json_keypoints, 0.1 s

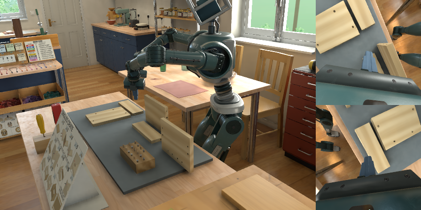R 485 -201 146, 14 38 -92, 94 25 24, 0. L 459 58 175, 2 -30 -95, -99 14 -7, 0. Base. Camera 256 1607 737, 5 -93 -37, -100 -3 -5
{"right": {"points": [468.2, -246.2, 255.6, 475.2, -203.5, 143.3, 493.9, -198.4, 148.1]}, "left": {"points": [456.0, 94.2, 289.7, 448.8, 59.6, 174.6, 468.6, 56.9, 175.9]}, "base": [0.0, 0.0, 0.000]}

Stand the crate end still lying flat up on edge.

{"right": {"points": [507.2, -239.3, 229.2, 520.9, -192.4, 119.2, 539.5, -187.3, 125.6]}, "left": {"points": [473.3, 79.3, 257.0, 470.1, 45.1, 141.6, 490.1, 44.7, 142.9]}}
